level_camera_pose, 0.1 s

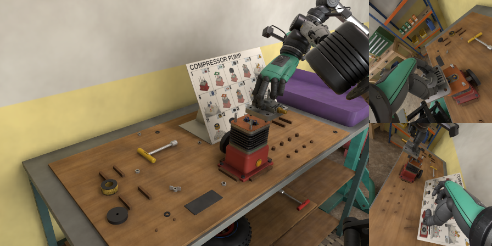R 391 292 1034, 0 100 0, -91 0 -41, 26, tips 16 18 107, 16 76 108, 6 43 74, -10 41 66, -21 39 60. L 230 333 777, -3 100 1, 75 2 67, 36, tips 15 -20 124, 24 -70 126, 6 -71 125, -10 -43 56, -22 -42 51. Base. Camera 578, 0 46 89, 100 -1 0
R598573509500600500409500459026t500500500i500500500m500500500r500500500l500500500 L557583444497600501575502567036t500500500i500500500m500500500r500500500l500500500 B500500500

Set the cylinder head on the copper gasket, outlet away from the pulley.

L551585451496600501574502567021t503464488i497520494m500519492
